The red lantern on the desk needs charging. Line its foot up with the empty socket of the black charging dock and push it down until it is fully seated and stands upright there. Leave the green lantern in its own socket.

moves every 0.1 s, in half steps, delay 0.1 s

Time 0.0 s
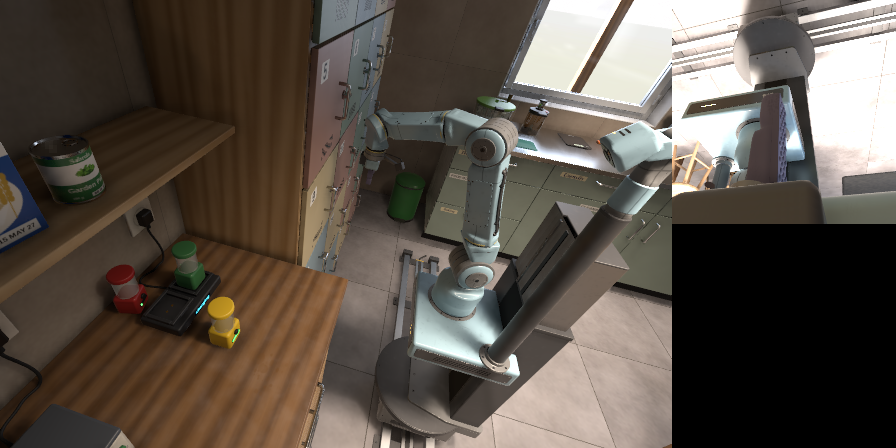C538 R545640487500600500526500596072e603570433

hold
R500496500
R500486500e500486500
R500470500e500468500
R500456500e500456500
R500448500e503456500
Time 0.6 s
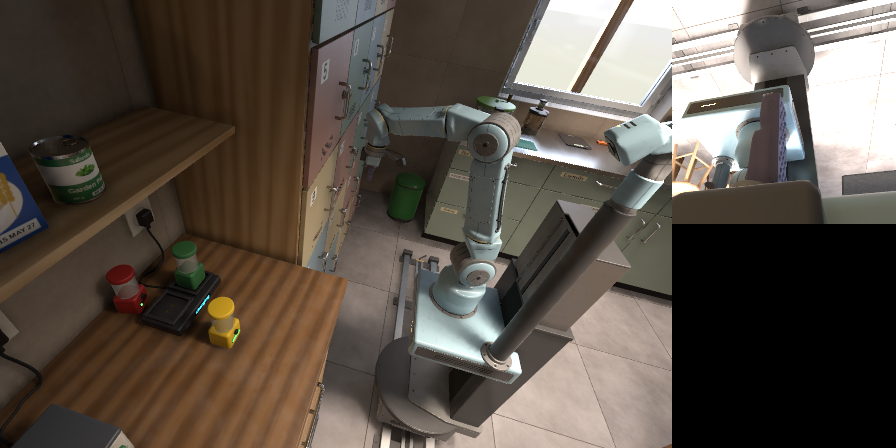C538 R545634487500600500526500596072e604565433

R500450500e503458500
R500458500e500460500
R500462500e498460499
R500460500e500458500
R500460500e500458500
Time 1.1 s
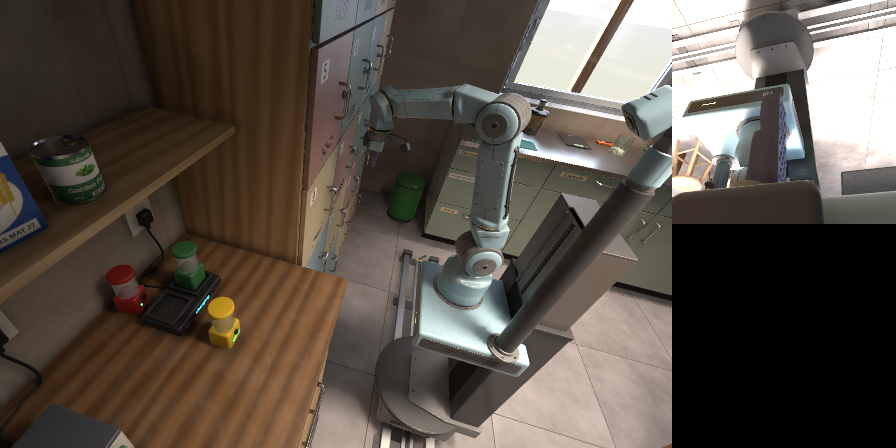C538 R545622487500600500526500596072e604553433

R500460500e500458500
R500458500e500458500
R500458500e500458500
R500464500e497458500
R500476500e497462500
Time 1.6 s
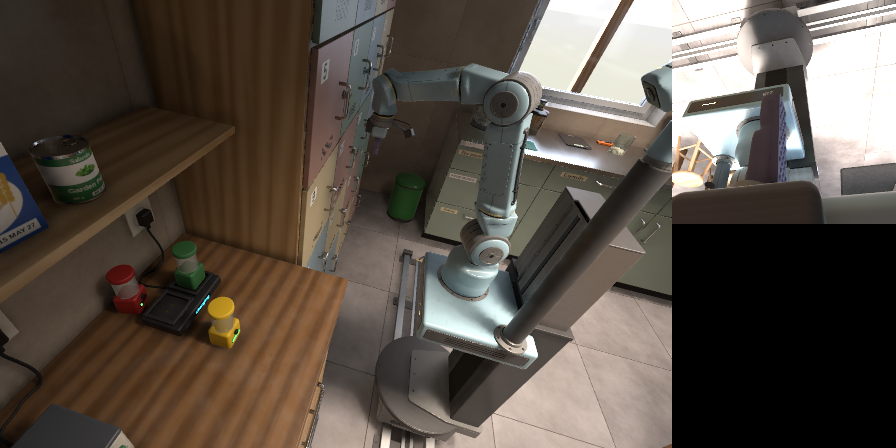C538 R545611487500600500526500596072e604542433

R500488500
hold
hold
hold
hold
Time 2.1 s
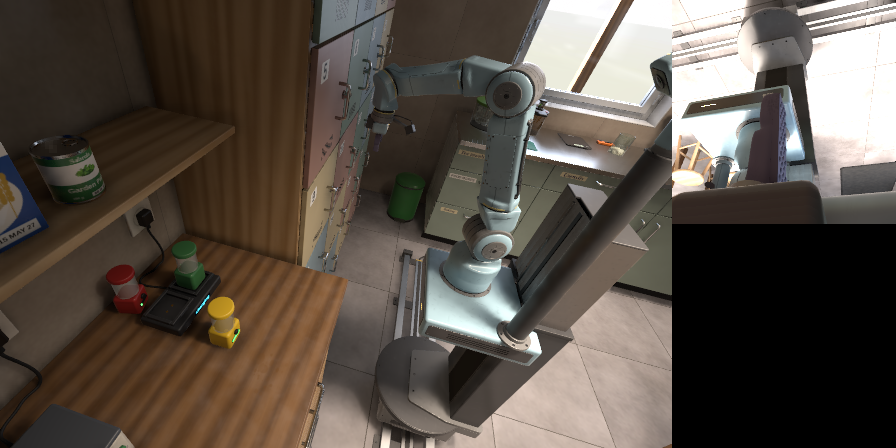C538 R545609487500600500526500596072e604540433

hold
B500504500
B500511500
B500521500
B500530500
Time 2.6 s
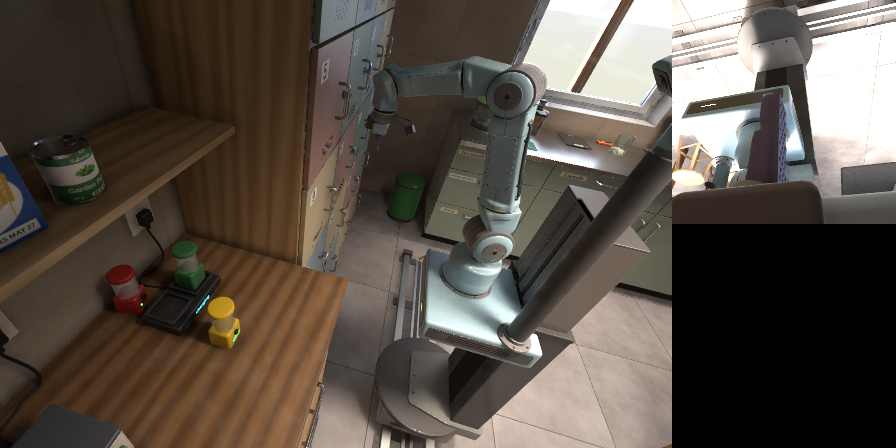C538 R544609483500600500526500596072e602540428

B500538500
B500545500
B500552500
B500557500
B500562500
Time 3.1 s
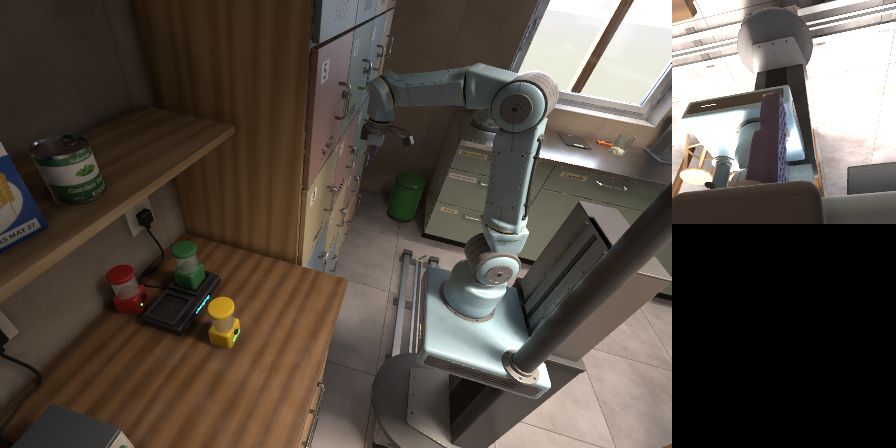C538 R537609459500600500526500596072e596540404

B500566500
B501566500
B501567500
B500566500
B500566500
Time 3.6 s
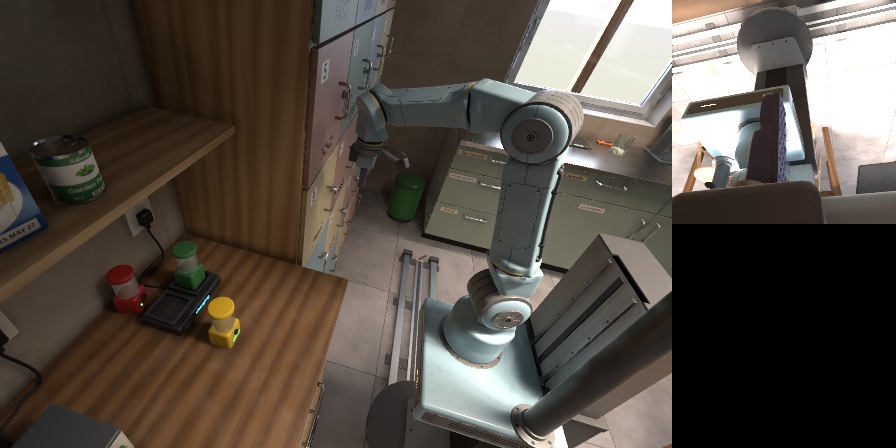C538 R528609424500600500526500596072e586540369

B500564500
B500561500
B500555500
B500549500
B500541500
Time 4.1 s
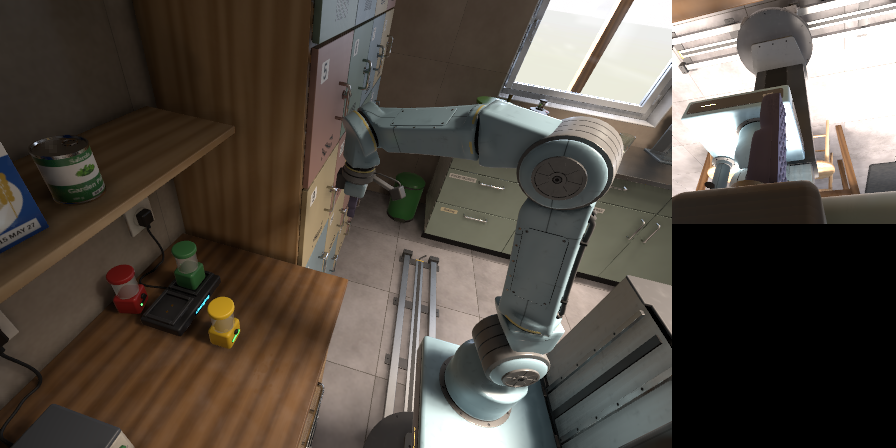C538 R520609393500600500526500596072e578540339

B500535500
B500526500
B500517500
B500508500
hold
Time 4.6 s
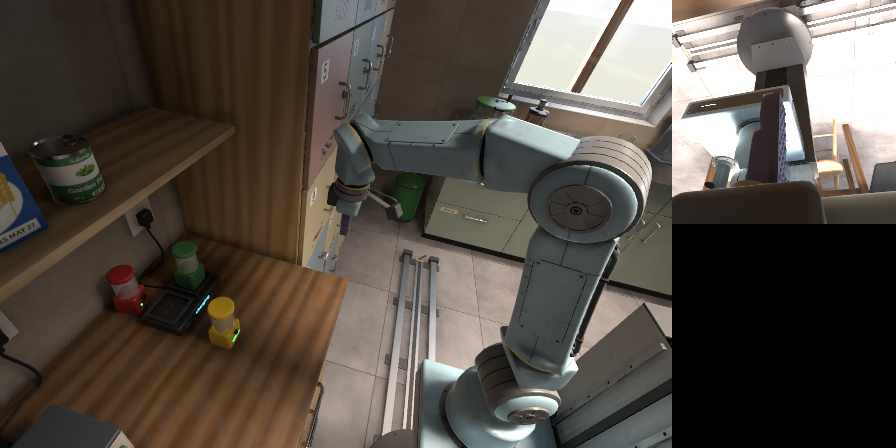C538 R517609381500600500526500596072e575540327

hold
R487504497500500503500 B500500500
R468508491502500507500
R442514487505500512500
R421518482507502519500
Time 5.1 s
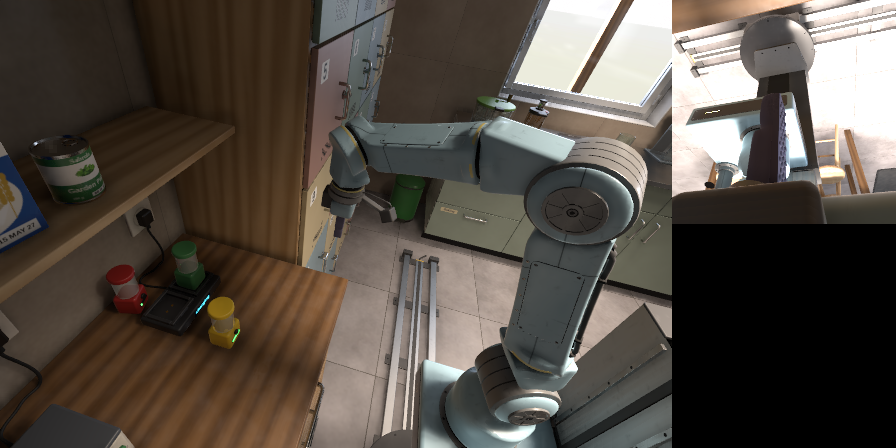C538 R510611380495600502526500596072e572540327

R405520476507502525500
R402520473508502528500
R397520472509502529500
R400518472509502529500
R399518473509500529500
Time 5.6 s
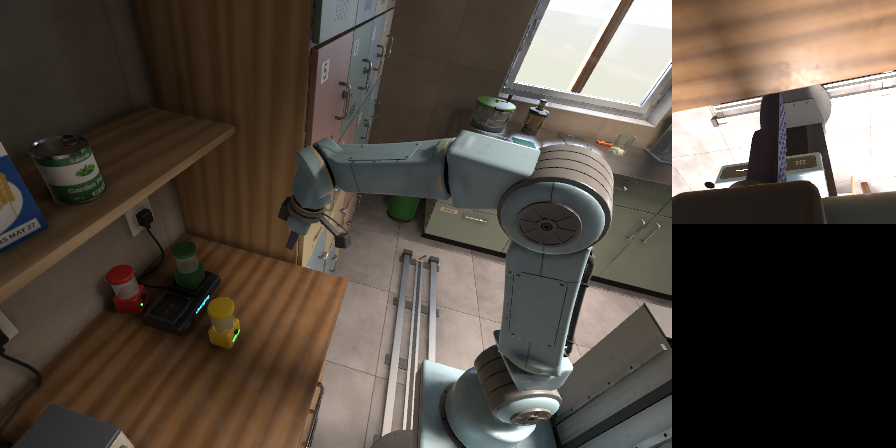C538 R484616372471595509528499596072e563543324

R400520475508502531500
R401522477508502531500
R399522479509502529500
R401524480509502529500
R399526482509502529500
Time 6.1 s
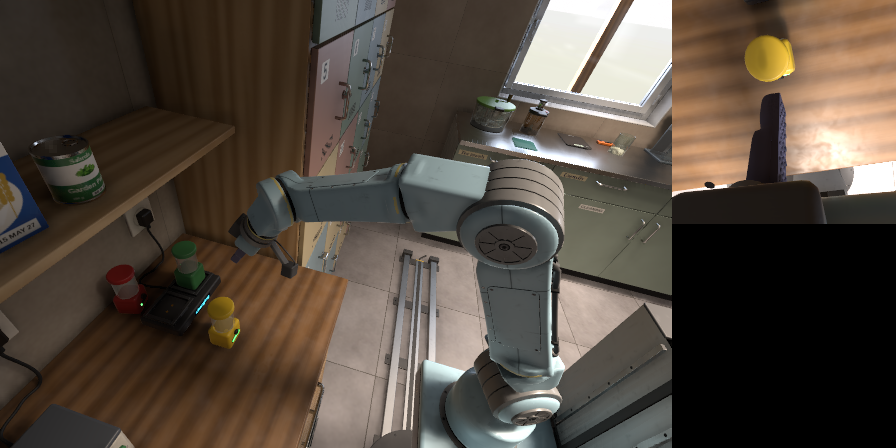C538 R457622366448584517530499595072e551549322

R398526486509502529500
R399530489508502528500
R402532494509502526500
R400536496509502526500
R399540500507502525500
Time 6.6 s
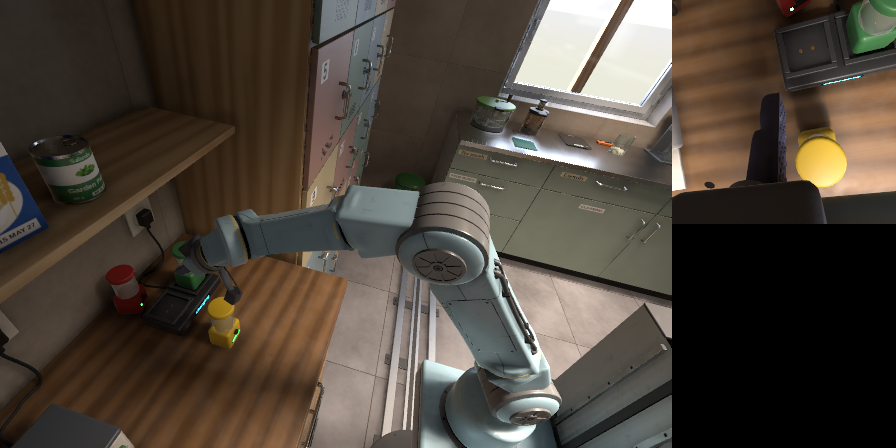C538 R430631363429567524531499595072e534560324

R403542506506502521500
R403544511506500518500
R405548513506500518500
R408552521504502517500
R414552523504502511500
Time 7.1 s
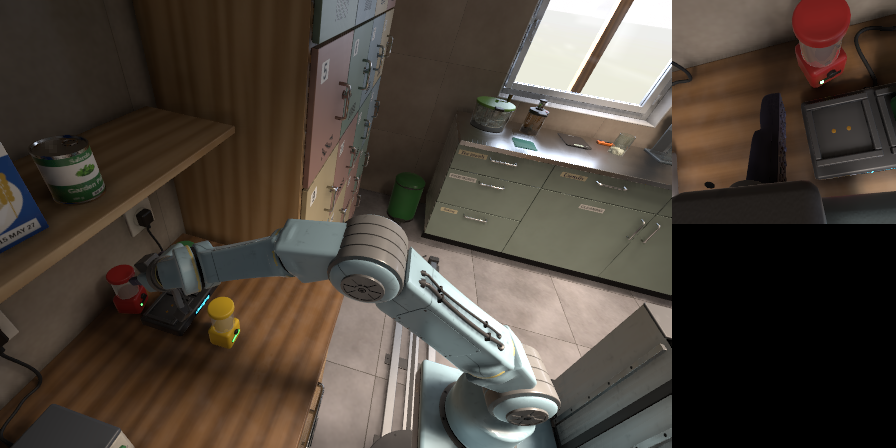C538 R404643366420553527532500595072e516581330

R427548524502500507500
R439540521502500504500
R459526520
R475516507
R490506505
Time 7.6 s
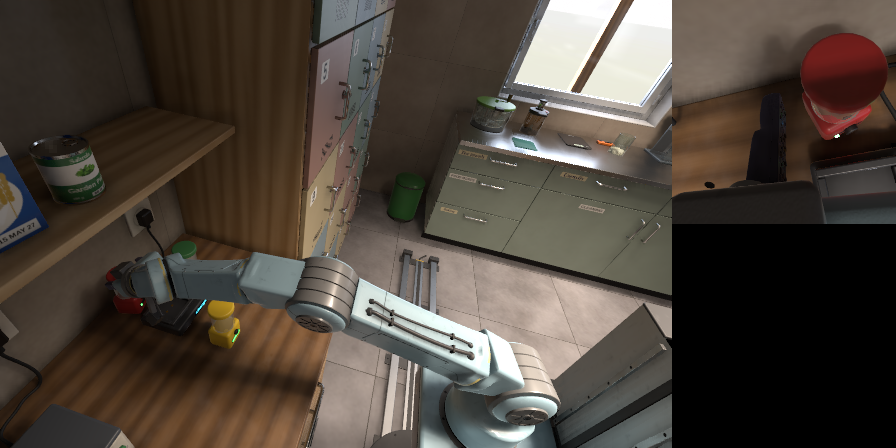C538 R390653370418550528533500595072e505600331

hold
hold
hold
R492508506
R482516511
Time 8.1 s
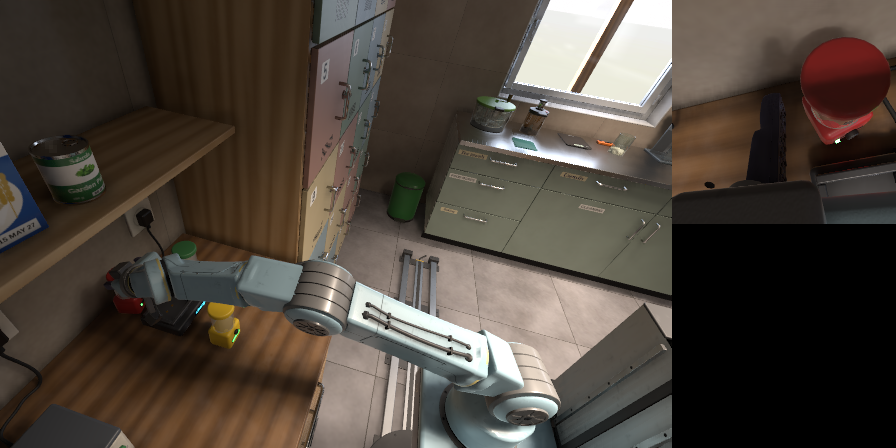C538 R389653371418550528533500595072e504602331

R473524516
R471520515
R477516512
R485512511500500500491
R494506510
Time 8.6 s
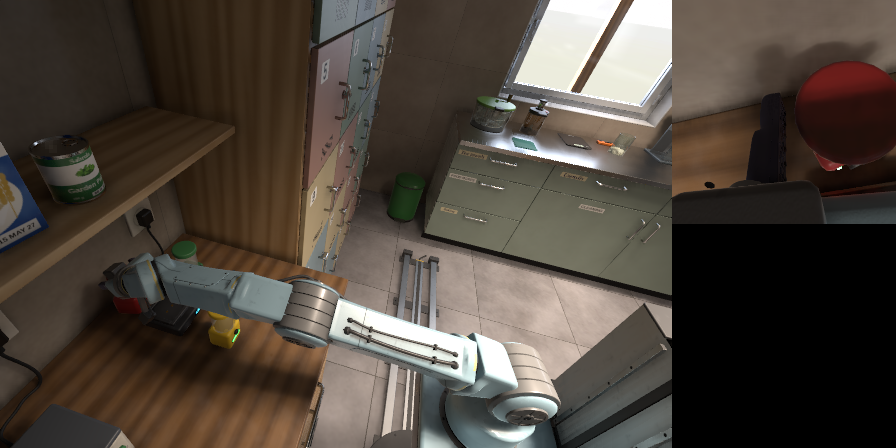C538 R383658375418550528533500595071e501617334

R499502507
hold
R500498500
hold
R500500500500500500460
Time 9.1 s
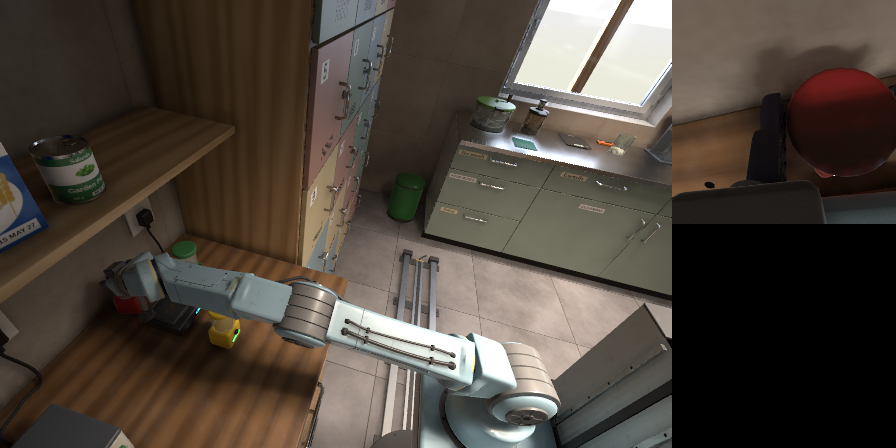C538 R383658376418550528533500595063e500618335

R500500500500500500460
R500500500500500500460
R500500500500500500460
R500500500500500500490
R500500500500500500490
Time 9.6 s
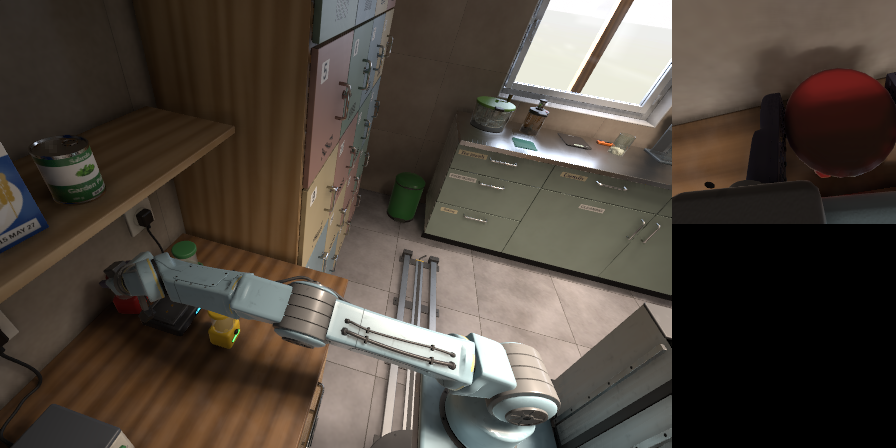C538 R383658376418550528533500595057e500618335

R500500500500500500490
hold
hold
hold
hold
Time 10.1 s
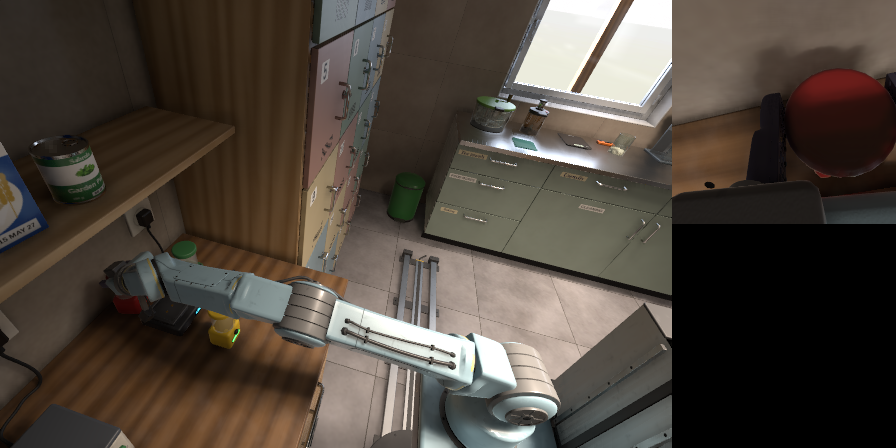C538 R383658376418550528533500595057e500618335

R500490500
R500478500
R501456498
R504440498e505474485
R513432498502506501500e505458473
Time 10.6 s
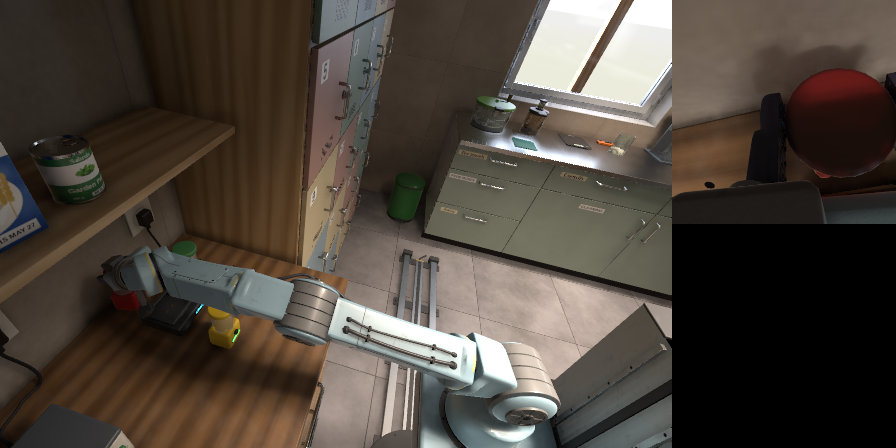C538 R383650376418550528533500595057e501614334

R523436498502512501500
R535452496501520498500
R545468497501526498500
R552486495500528500500
R557496499500528500500
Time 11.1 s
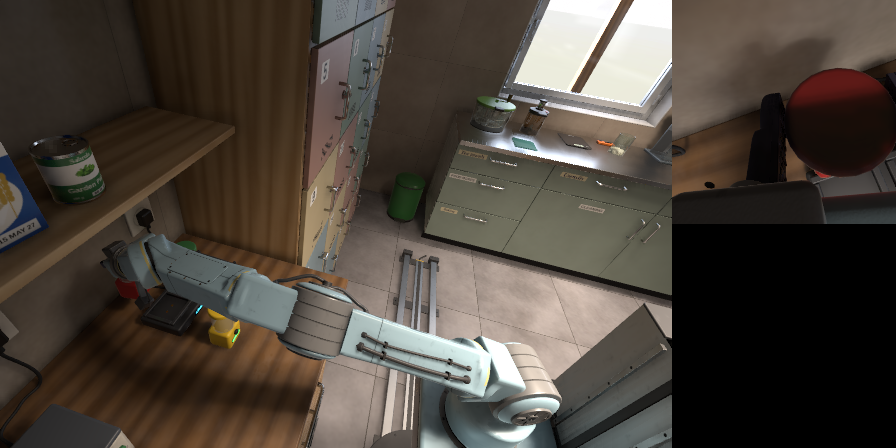C538 R393639375425550543549500587057e504601318

R561506497500526500500
R558514494501520498500
R546524495501512498500
R530530496500506500500
R515528497
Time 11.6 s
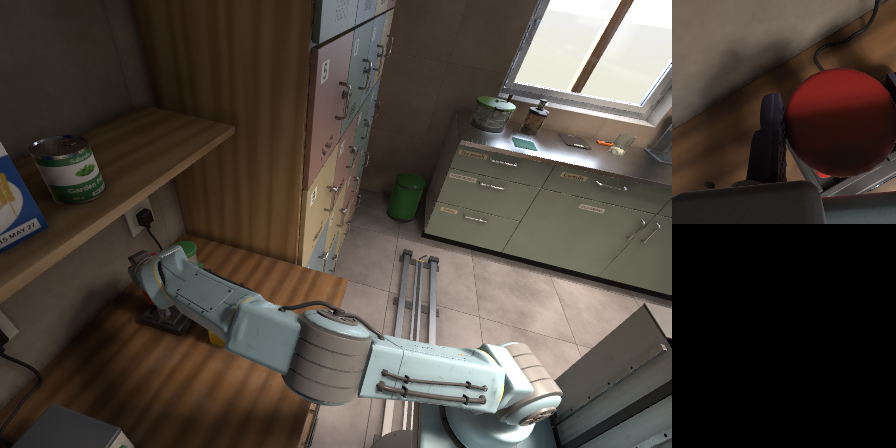C538 R406643374432550554562500578057e508596304

R506518500
R502508501
hold
hold
R501500498
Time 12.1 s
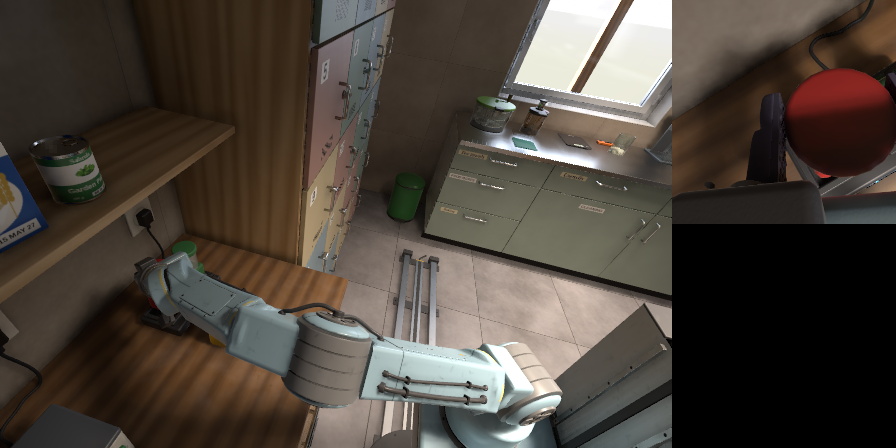C538 R407646374432550554562500578057e507596304

R501502498501498498500
R500504497
R500506500
R500508500
R500508500
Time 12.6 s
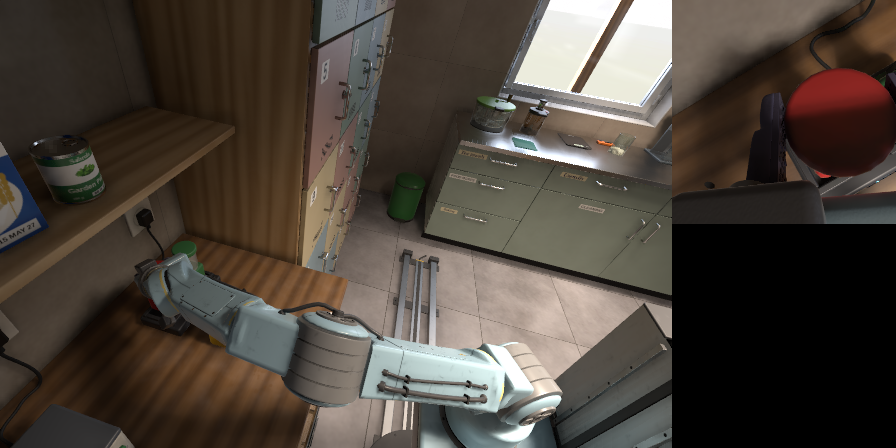C538 R407647374432550554562499579057e507597305

R501510498
R501510498
R500510500
R500510500
R500512500
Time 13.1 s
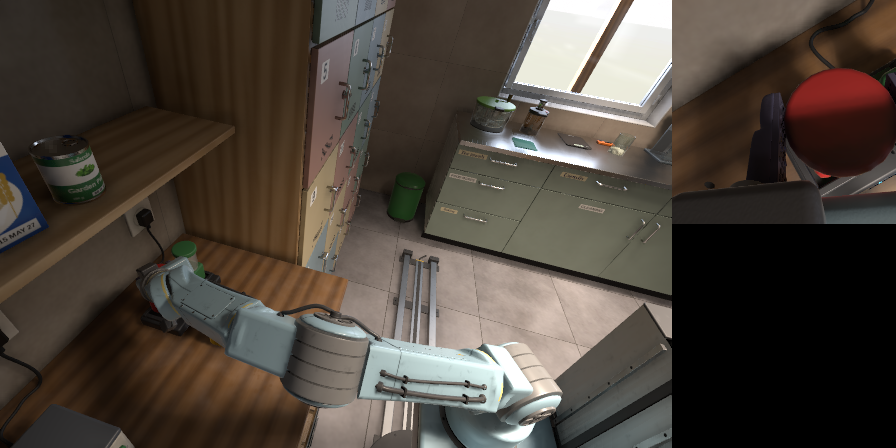C538 R407650374432550554562499579057e507598305

R502510501
R500516500
R500520500
R500500500
hold
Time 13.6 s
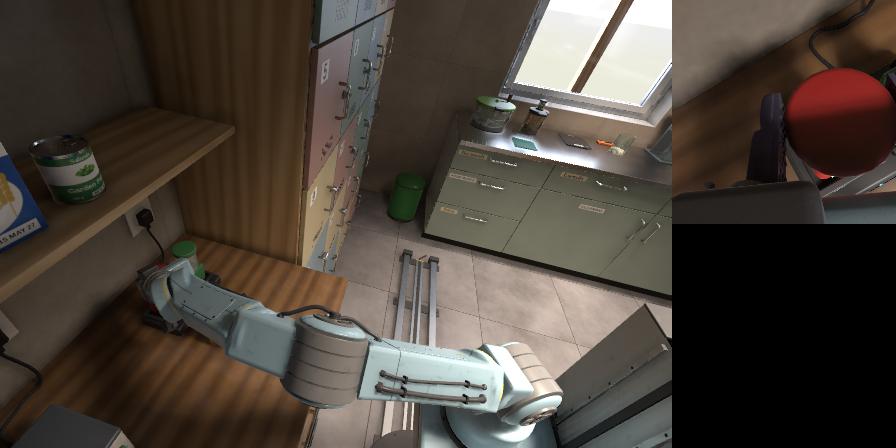C538 R407651374432550554562499579057e507598305

hold
hold
hold
hold
R500500500500500500512
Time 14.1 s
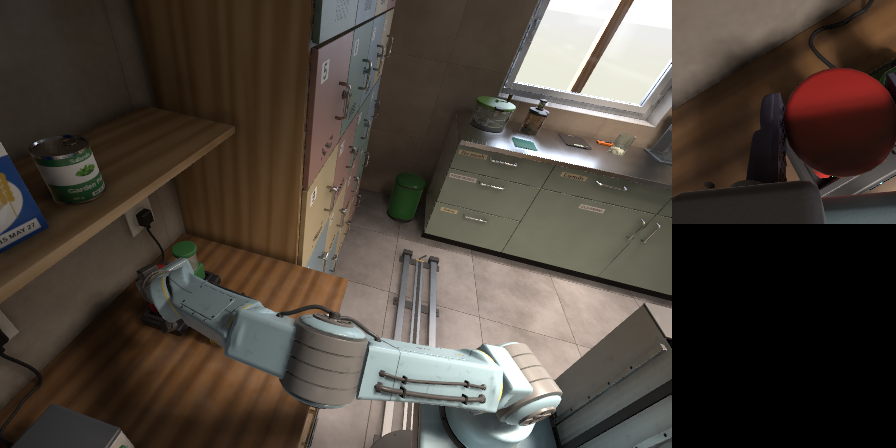C538 R407651374432550554562499579057e507598305

hold
hold
hold
R501498496
R505494488
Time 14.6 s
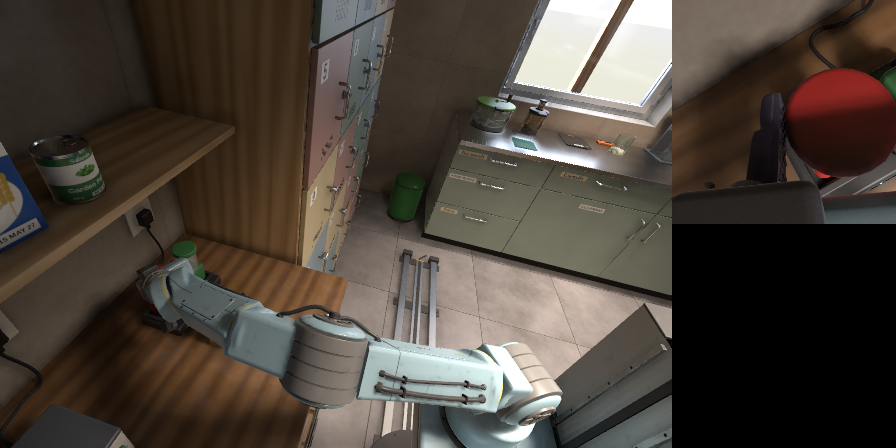C538 R407650373432550554562499579069e507598305

R511488481
R518482479
R529474475
R544460464
R558450455
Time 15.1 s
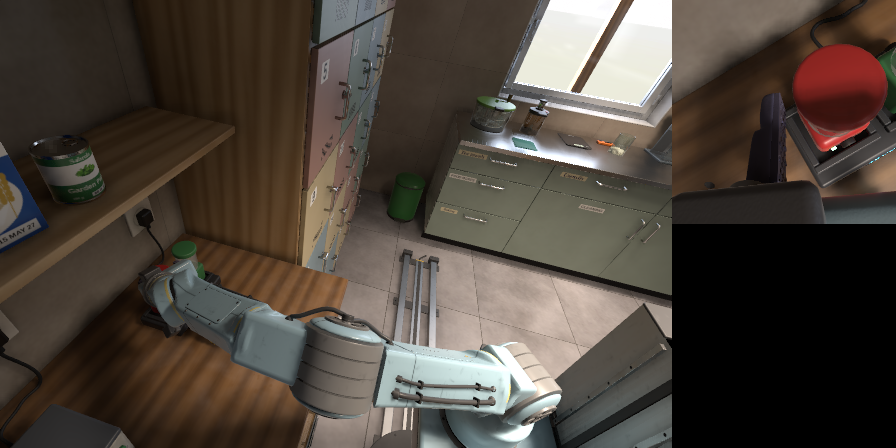C538 R413644367432550554562499579069e513589298

R563444451
R559448453
R551454459
R540464469
R528476480
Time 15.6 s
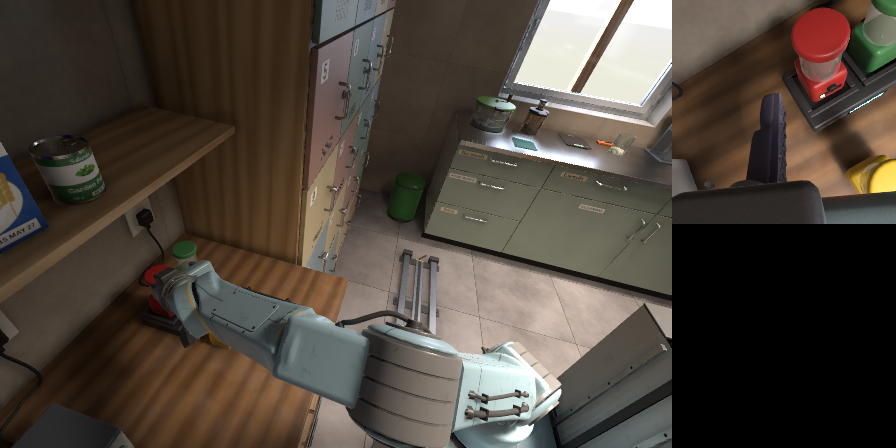C538 R428631355432550554562499579069e527575287

R515488489
hold
hold
R500500500
hold
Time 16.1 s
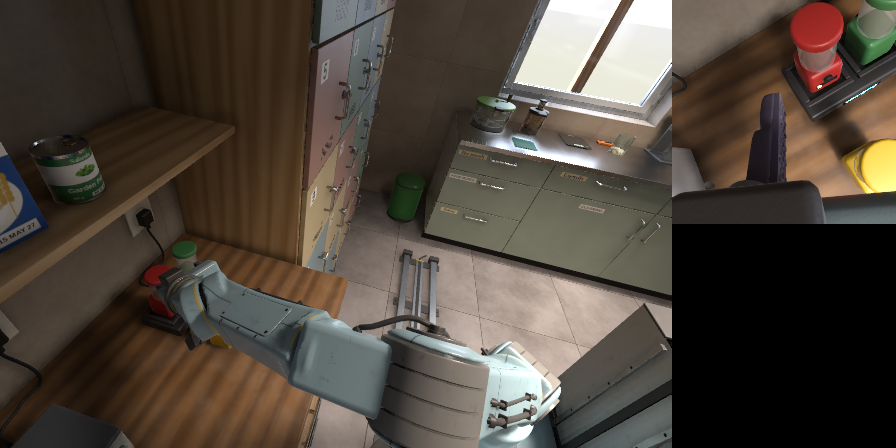C538 R430629354432550554562499579069e529573285

hold
hold
hold
hold
hold
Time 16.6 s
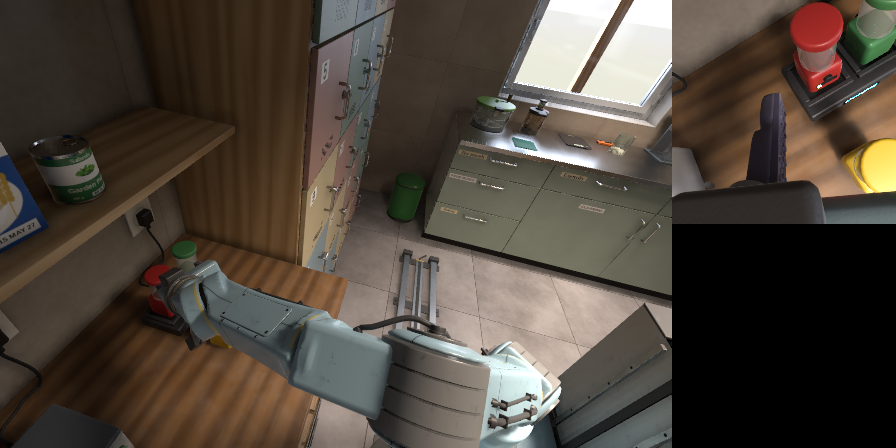C538 R430629354432550554562499579069e529573285

hold
hold
hold
hold
hold
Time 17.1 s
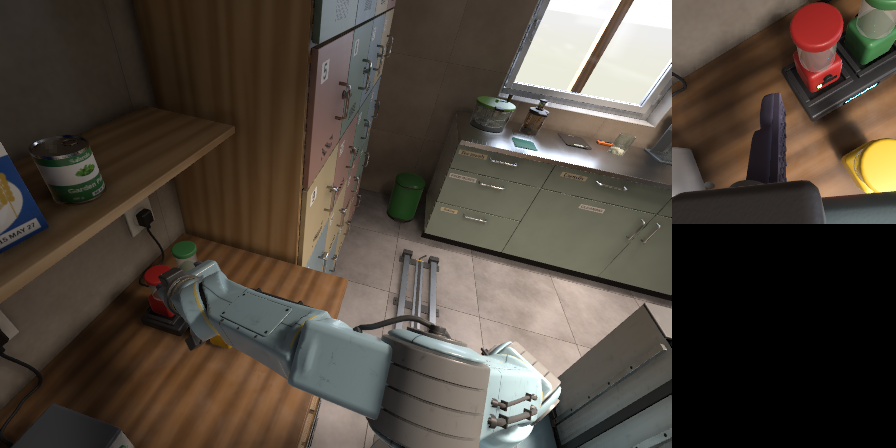C538 R430629354432550554562499579069e529573285

hold
hold
hold
hold
hold
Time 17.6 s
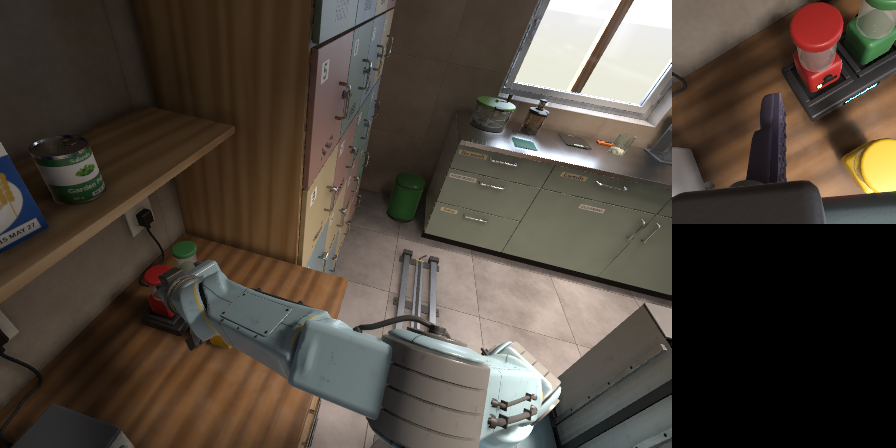C538 R430629354432550554562499579069e529573285

done
